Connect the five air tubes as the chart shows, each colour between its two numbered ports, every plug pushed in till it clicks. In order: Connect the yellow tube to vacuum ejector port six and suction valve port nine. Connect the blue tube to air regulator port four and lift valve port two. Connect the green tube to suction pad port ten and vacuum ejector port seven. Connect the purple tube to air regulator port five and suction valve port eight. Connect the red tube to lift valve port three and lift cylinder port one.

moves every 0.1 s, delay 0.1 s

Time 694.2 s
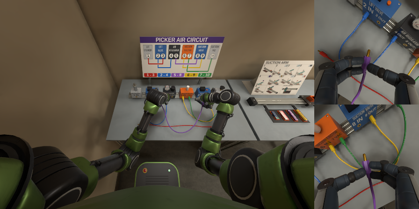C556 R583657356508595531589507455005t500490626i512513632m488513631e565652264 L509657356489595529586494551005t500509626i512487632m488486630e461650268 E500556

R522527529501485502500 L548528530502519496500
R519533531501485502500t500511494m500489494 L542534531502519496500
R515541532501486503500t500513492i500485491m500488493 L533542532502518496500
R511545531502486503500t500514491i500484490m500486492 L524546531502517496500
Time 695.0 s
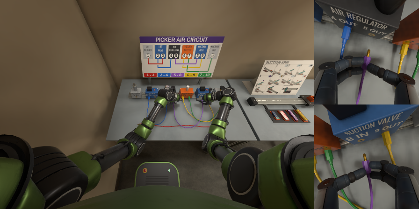C556 R594681375492594532598514486005t500491626i512513632m488513631e575644279 L534680375507594532598488513005t500509626i512487632m488486630e468643281 E500556

Rt500514491i500484490m500487492 Lt500488492i500514491m500512493
Rt500510494i500487492m500490494 Lt500490495i500513493m500510495
hold
Lt500490494
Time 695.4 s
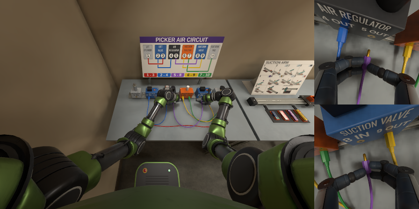C556 R594683377491594532598514487005t500491626i512513632m488513631e576644280 L534683377509594532598487512005t500509626i512487632m488486630e468642283 E500556

hold
L498499499
R498499500
L498499499
hold
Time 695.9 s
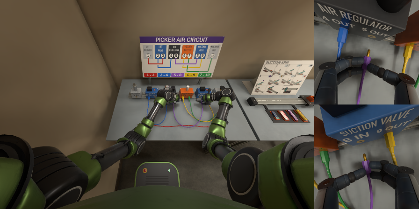C556 R594683377491594532598514487005t500490626i512513632m488513631e576644280 L534683377509594532598486512005t500509627i512487632m488486631e468642283 E500556

hold
R499498501500500495500 L499499502501500505500
R499498503500499490500 L499499504501500510500
R498498505500499486500 L500499506501499514500
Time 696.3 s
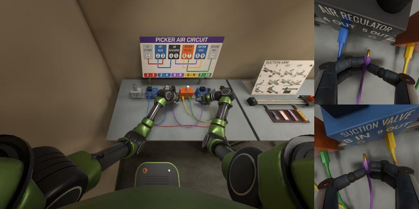C556 R594683377494594532598511487005t500490626i512513632m488513631e576644281 L534683378507594533599489512005t500509627i512487632m488486631e468642283 E500556

R498499506500499485500 L500499507500499515500
R498499507500500485500 L500499507500498515500
R498498507500500486500 L500499507500499514500
R499498508500500490500 L500499508500499510500
